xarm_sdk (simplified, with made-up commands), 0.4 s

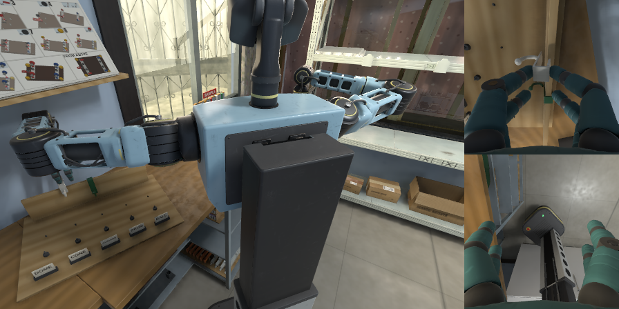R 348 -300 271, 0 0 -100, -68 -73 0, 112, tips 19 -66 131, 19 66 131, -19 66 131, -19 -66 131. L 435 613 164, 1 1 -100, 95 31 1, 15, tips 20 16 129, 19 -15 133, -19 -23 131, -19 23 131. Base. Camera -408 226 676, 81 -26 -52, -31 -95 0
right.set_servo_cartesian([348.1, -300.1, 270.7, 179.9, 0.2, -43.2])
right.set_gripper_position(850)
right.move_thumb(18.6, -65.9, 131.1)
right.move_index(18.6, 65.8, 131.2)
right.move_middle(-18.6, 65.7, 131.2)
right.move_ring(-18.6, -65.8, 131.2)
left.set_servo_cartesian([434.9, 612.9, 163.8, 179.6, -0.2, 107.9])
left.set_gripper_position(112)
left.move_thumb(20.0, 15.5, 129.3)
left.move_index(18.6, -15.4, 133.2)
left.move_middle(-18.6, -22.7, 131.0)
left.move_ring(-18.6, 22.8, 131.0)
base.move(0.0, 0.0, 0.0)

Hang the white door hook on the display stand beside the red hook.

right.set_servo_cartesian([346.6, -299.6, 271.3, 180.0, 0.1, -43.2])
right.move_index(18.6, 65.7, 131.2)
right.move_ring(-18.6, -65.7, 131.2)
left.set_servo_cartesian([411.6, 517.1, 184.8, 180.0, -0.1, 113.1])
left.set_gripper_position(4)
left.move_thumb(20.0, 9.8, 127.3)
left.move_index(18.6, -5.8, 130.1)
left.move_middle(-18.6, -23.2, 131.0)
left.move_ring(-18.6, 23.3, 131.0)
base.move(0.0, 0.2, 0.0)
